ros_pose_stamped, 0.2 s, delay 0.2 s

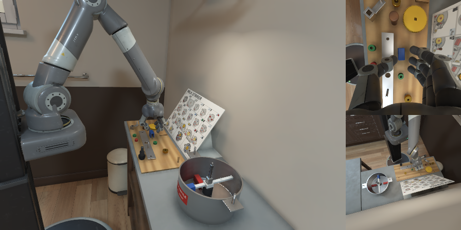R 532 25 80, 23 30 -93, 93 -33 12, 28, tips 0 -27 176, 30 24 178, 0 25 178, -30 24 178. Camera 24 -788 525, 58 73 -36, 80 -59 9
pose: {position: {x: 0.5324, y: 0.0252, z: 0.0802}, orientation: {x: -0.795, y: -0.575, z: -0.185, w: 0.056}}
gripper: {position: 0.0283}
thumb: {thumb_x: 0.0000, thumb_y: -0.0270, thumb_z: 0.1759}
index: {index_x: 0.0303, index_y: 0.0242, index_z: 0.1780}
middle: {middle_x: 0.0000, middle_y: 0.0246, middle_z: 0.1781}
ring: {ring_x: -0.0303, ring_y: 0.0242, ring_z: 0.1780}

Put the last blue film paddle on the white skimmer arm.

pose: {position: {x: 0.5322, y: 0.0253, z: 0.0676}, orientation: {x: -0.802, y: -0.565, z: -0.187, w: 0.053}}
gripper: {position: 0.0239}
thumb: {thumb_x: 0.0000, thumb_y: -0.0230, thumb_z: 0.1749}
index: {index_x: 0.0303, index_y: 0.0222, index_z: 0.1780}
middle: {middle_x: 0.0000, middle_y: 0.0226, middle_z: 0.1781}
ring: {ring_x: -0.0303, ring_y: 0.0222, ring_z: 0.1780}
